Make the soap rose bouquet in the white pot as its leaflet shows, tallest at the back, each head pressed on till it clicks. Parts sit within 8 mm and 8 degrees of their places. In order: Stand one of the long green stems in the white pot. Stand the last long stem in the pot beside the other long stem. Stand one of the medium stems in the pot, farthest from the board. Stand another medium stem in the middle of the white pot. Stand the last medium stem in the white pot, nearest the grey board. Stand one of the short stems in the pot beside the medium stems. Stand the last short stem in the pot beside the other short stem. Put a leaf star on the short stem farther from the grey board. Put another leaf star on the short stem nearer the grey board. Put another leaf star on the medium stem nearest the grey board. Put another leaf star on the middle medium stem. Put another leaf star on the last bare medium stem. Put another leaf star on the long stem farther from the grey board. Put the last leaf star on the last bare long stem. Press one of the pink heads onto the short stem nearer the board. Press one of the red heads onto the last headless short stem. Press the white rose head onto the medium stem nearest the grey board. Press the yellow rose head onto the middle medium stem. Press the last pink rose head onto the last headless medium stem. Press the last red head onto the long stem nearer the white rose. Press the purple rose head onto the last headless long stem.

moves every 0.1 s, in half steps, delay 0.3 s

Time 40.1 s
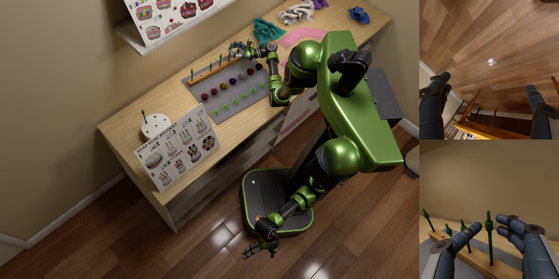C562 R535846593410510543543500590024t500479645i512520647m488520646e597841499 L561889301470588463594533501126t500575645i512426647m488426647e630843373

hold
Rt500505500i500494500m500495500
hold
Rt500505500i500494499m500495500
Rt500505500i500494499m500495500
Rt500505500i500494500m500495500
Rt500502500i500498500m500495500
Rt500499500i500500499m500495500
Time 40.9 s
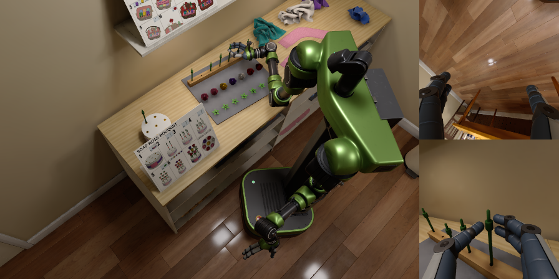C562 R535846593410510543543500590015t500483645i512515647m488516647e597841498 L561889300470588463594533501126t500575645i512426647m488426647e630843373

Rt500502500i500497499m500499500
Rt500511496i500491497m500494497
Rt500518492i500486495m500490495
Rt500518491i500486494m500488494
Ri500485494
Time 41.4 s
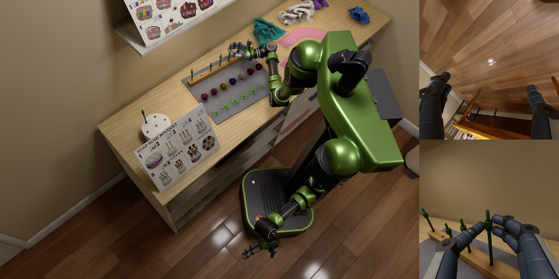C562 R535846593410510543543500590011t500484646i512513647m488511647e597841498 L561889300470588463594533501126t500575645i512426647m488426647e630843373

Rt500516493m500487495
Ri500484493m500487494
R500494497t500516493i500483493m500486494
R500480497t500517492
R500460497
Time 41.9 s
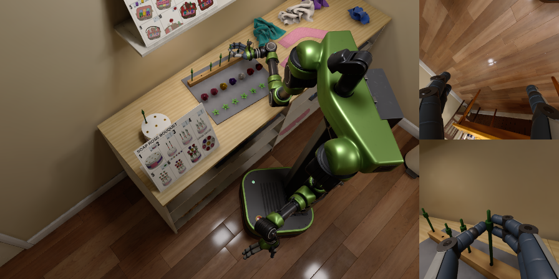C562 R535846593410510543543500590006t500488645i512512647m488511646e597841498 L561889300470588463594533501126t500575645i512426647m488426647e630843373

R502442499i500482492m500485493
R499436496t500518491
R490440480500498500500
R476452460500496500500t500519491i500481492m500484493
R457468430500492500500i500481491
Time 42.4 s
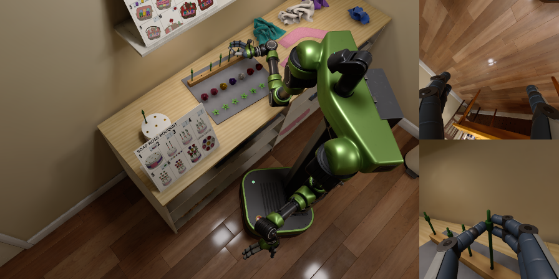C562 R535841593410511543543500590006t500488645i512512647m488511646e597841499 L561889300470588463594533501126t500575645i512426647m488426647e630843373

R438480407500490500500i500480491
R424486392500488500500t500520490m500483492
R416488388500490500500
R412488388501488502500i500479490
R410488392501488502500
